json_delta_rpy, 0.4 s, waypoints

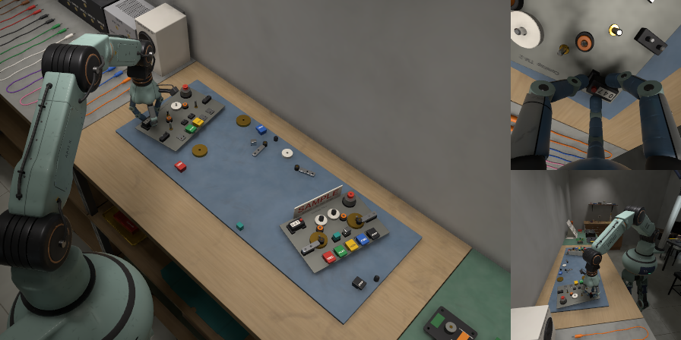R 321 -533 897, -3 0 -100, -15 99 0, 27, tips 0 -19 146, 19 12 146, -19 11 146. Base. Camera -726 116 2085, 43 -47 -77, -72 -69 2

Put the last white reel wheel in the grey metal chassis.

{"arm": {"position": {"x": 0.0, "y": 0.0, "z": 4.0}, "rotation": {"roll": 0.1, "pitch": 0.3, "yaw": 0.1}, "grip": 0.22, "thumb": {"thumb_x": 0.0, "thumb_y": -4.0, "thumb_z": 0.0}, "index": {"index_x": 0.6, "index_y": 0.6, "index_z": 0.0}, "middle": {"middle_x": -0.6, "middle_y": 0.6, "middle_z": 0.0}}, "base": {"forward": -0.4, "left": 0.0, "turn_left": 0.0}}
